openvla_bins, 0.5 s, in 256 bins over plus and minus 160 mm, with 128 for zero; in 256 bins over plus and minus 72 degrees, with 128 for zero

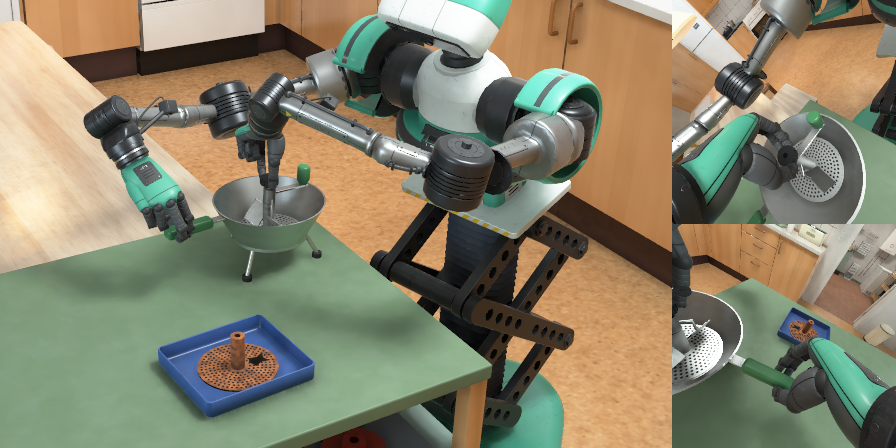R -269 9 1907, 19 78 60, 59 39 -70, 19, tips 14 28 124, 24 62 126, 6 62 125, -10 43 56, -22 42 51. L -119 -82 1987, -2 88 47, 24 46 -85, 24, tips 17 -26 124, 24 -64 126, 7 -66 125, -10 -43 56, -22 -41 51. Base. Camera 1034, 3 -88 -47

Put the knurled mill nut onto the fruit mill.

128 128 128 128 128 128 10 128 128 128 128 128 128 128 128 128 128 128 128 128 128 128 127 127 129 127 164 148 72 129 144 132 130 119 131 128 121 129 128 128 128 128 128 128 128 128 128
